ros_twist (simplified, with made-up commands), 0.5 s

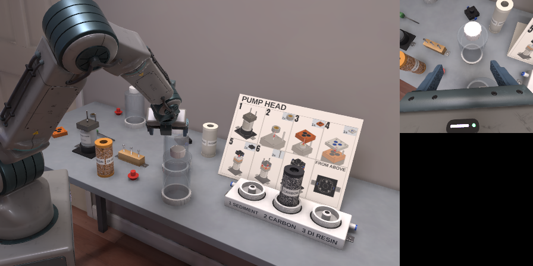R 474 192 1008, 23 62 -75, 94 -34 1, 93. Base. Camera 200 -775 1497, 33 84 -44, 94 -34 6

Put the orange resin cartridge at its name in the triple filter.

twist: {linear: {x: -0.202, y: 0.094, z: -0.076}, angular: {x: 0.01, y: 0.00, z: 0.69}}
gripper: {position: 0.093}
cmd_vel: {linear: {x: 0.000, y: 0.000}, angular: {z: 0.000}}
